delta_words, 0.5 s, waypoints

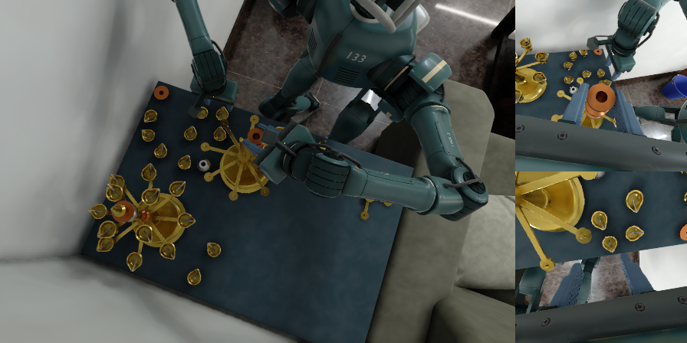R -109 915 378, 0 100 1, -96 0 28, 54. L -5 699 215, -56 65 51, 68 0 73, 36. Base. Camera 1120, 0 98 20, 100 0 0

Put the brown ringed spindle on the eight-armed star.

R left 48 down 57 away 24 cw 53 L left 35 down 10 away 24 tipaway 0 close 36 B500500500
